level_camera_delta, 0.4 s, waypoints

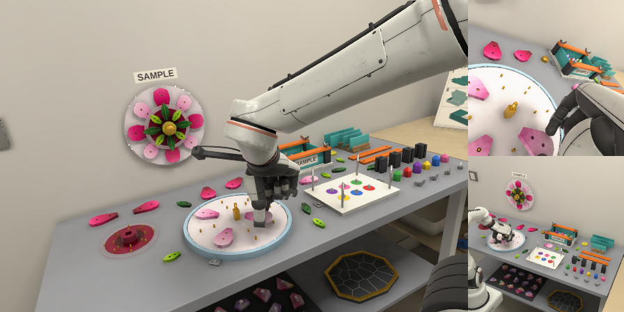R 34 377 587, -1 100 -1, 29 1 96, 19, tips 24 39 155, 25 93 157, 9 64 89, -14 61 79, -31 59 72. Base. Camera 426, -4 34 94, 99 11 0

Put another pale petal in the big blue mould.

R526512518501507498485t501516494i503485493m500500500r500500500l501500500 B500500500
